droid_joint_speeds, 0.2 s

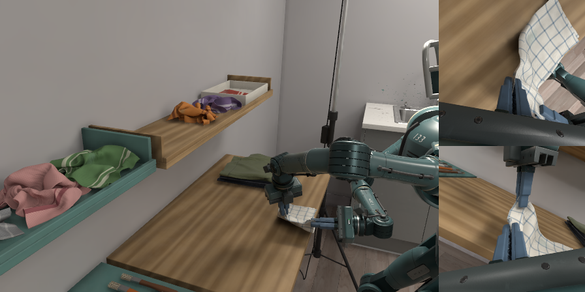R joints 48 -5 -107 98 -38 -99 -122, 382 141 868, 98 19 -8, 20 -78 59, 3. L joints 110 40 -126 96 -60 53 -11, 485 150 892, 0 -33 -94, -79 -58 20, 3. Torso joints 355. Base. Camera 242 1232 1509, 38 -86 -33, -91 -41 1

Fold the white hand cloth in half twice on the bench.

[-0.09, 0.17, 0.17, 0.24, -0.13, -0.02, 0.47, 1.00, 0.06, -0.26, 0.10, 0.00, -0.26, 0.17, 0.94, 1.00, -0.003, 0.000, 0.000, 0.00]
